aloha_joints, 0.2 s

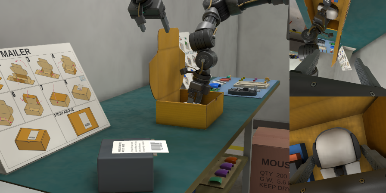R joints 81 12 -121 100 -59 -30 -1, 482 -112 26, 26 -1 -97, -3 -100 0, 106. L joints 92 35 -85 93 -53 25 68, 570 72 350, -2 -74 -67, 100 -3 1, 81. Torso joints 902. Base. Camera 86 1289 379, 39 -90 -20, -92 -39 -1
[1.612, 0.610, -1.482, 1.631, -0.918, 0.444, 1.179, 0.74, 1.406, 0.203, -2.110, 1.753, -1.026, -0.521, -0.017, 0.96, 0.902, 0.000, 0.000, 0.000]

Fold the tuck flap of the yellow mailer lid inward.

[1.612, 0.610, -1.482, 1.632, -0.918, 0.444, 1.179, 0.74, 1.421, 0.205, -2.103, 1.770, -1.042, -0.515, -0.001, 0.96, 0.902, 0.000, 0.000, 0.000]
